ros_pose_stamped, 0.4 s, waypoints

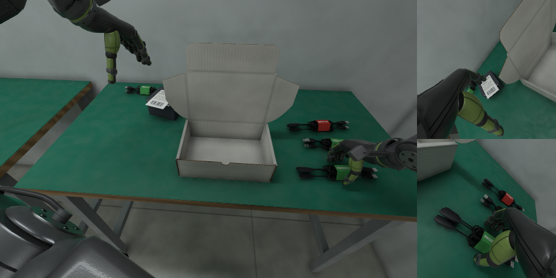R 571 -129 29, 0 0 -100, 87 49 0, 65, tips 15 7 125, 21 87 126, 4 87 125, -12 88 122, -27 89 109. L 407 434 272, 0 0 -100, -100 0 0, 96, tips 15 12 123, 21 -106 124, 4 -106 125, -13 -107 122, -28 -104 102. Base. Head 29 44. Camera 93 41 483, 63 34 -70, 48 -88 0
right_pose: {position: {x: 0.5709, y: -0.1293, z: 0.0293}, orientation: {x: 0.506, y: 0.862, z: 0.001, w: 0.001}}
right_gripper: {position: 0.0650}
right_thumb: {thumb_x: 0.0149, thumb_y: 0.0072, thumb_z: 0.1247}
right_index: {index_x: 0.0210, index_y: 0.0872, index_z: 0.1256}
right_middle: {middle_x: 0.0042, middle_y: 0.0872, middle_z: 0.1253}
right_ring: {ring_x: -0.0123, ring_y: 0.0875, ring_z: 0.1216}
right_little: {little_x: -0.0274, little_y: 0.0894, little_z: 0.1092}
left_pose: {position: {x: 0.4068, y: 0.4345, z: 0.2719}, orientation: {x: 0.707, y: -0.707, z: 0.000, w: 0.001}}
left_gripper: {position: 0.0960}
left_thumb: {thumb_x: 0.0151, thumb_y: 0.0120, thumb_z: 0.1231}
left_index: {index_x: 0.0211, index_y: -0.1057, index_z: 0.1242}
left_middle: {middle_x: 0.0040, middle_y: -0.1062, middle_z: 0.1253}
left_ring: {ring_x: -0.0125, ring_y: -0.1069, ring_z: 0.1215}
left_little: {little_x: -0.0281, little_y: -0.1044, little_z: 0.1022}
base: {forward: 0.0000, left: 0.0000, turn_left: 0.000}
head: {pan: 0.502, tilt: 0.774}

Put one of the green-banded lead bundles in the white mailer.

right_pose: {position: {x: 0.5710, y: -0.1288, z: 0.0116}, orientation: {x: 0.506, y: 0.863, z: 0.001, w: 0.001}}
right_gripper: {position: 0.0651}
right_thumb: {thumb_x: 0.0151, thumb_y: 0.0068, thumb_z: 0.1247}
right_index: {index_x: 0.0210, index_y: 0.0865, index_z: 0.1251}
right_middle: {middle_x: 0.0041, middle_y: 0.0875, middle_z: 0.1253}
right_ring: {ring_x: -0.0123, ring_y: 0.0872, ring_z: 0.1216}
right_little: {little_x: -0.0277, little_y: 0.0894, little_z: 0.1092}
left_pose: {position: {x: 0.4067, y: 0.4343, z: 0.2720}, orientation: {x: 0.707, y: -0.707, z: 0.000, w: 0.001}}
